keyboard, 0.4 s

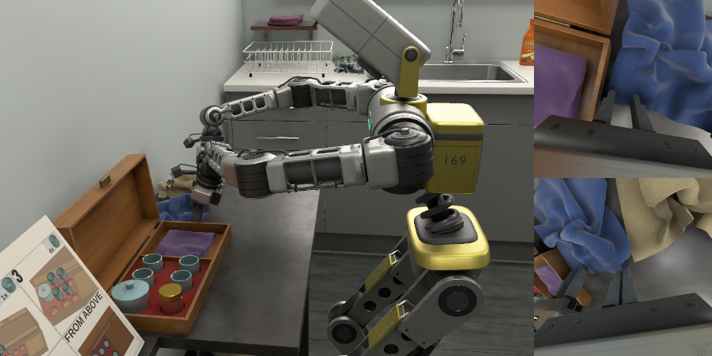R -178 621 1432, -4 94 -34, 30 34 89, 2. L -210 656 1292, -34 94 5, 13 0 99, 27. Base. Camera 1452, -1 38 92, 100 3 0

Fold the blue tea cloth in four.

R> x2 L> f1 x5
